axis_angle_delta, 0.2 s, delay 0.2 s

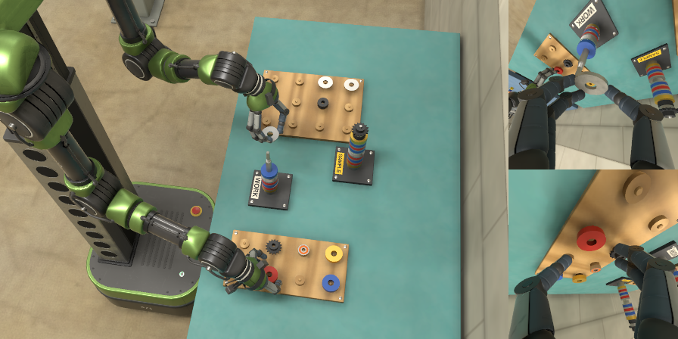R 536 -289 56, 28 41 -87, -70 71 10, 62, tips 0 -40 146, 12 39 147, -12 40 146. L 505 30 246, 26 -40 -88, 69 71 -12, 32, tips 0 24 144, 12 -31 147, -12 -19 145. Base. Camera 672 -815 1604, -13 47 -87, 99 16 -6

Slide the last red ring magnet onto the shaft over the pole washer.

right position: 0.0 0.0 0.0; gripper: 6.3; thumb: 0.0 0.0 0.0; index: 0.0 0.0 0.0; middle: 0.0 0.0 0.0
left position: -0.4 -4.3 0.0; rotation: -0.45 -0.02 -0.89 0.8; gripper: 1.7; thumb: 0.0 -1.8 -0.6; index: 0.0 2.5 -0.8; middle: 0.0 0.9 -0.4
base: 0.0 0.0 0.0
